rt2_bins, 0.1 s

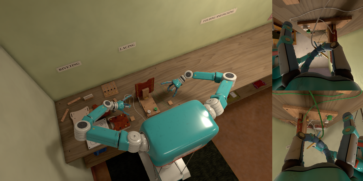R 392 -167 147, 0 83 -55, -78 34 52, 0, tips 0 -6 111, 80 0 120, 0 7 111, -79 0 120. L 397 179 144, -2 -83 -56, 77 35 -54, 0, tips 0 6 111, 80 0 119, 0 -6 111, -80 0 120. Base. Camera -244 330 1379, 51 -17 -84, -40 -92 -5

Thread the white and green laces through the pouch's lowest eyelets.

0 133 132 123 133 153 113 255 128 128 128 128 128 128 128 128 128 128 128 128 131 124 123 123 154 143 255 128 128 128 128 128 128 128 128 128 128 128 128 128 128 128
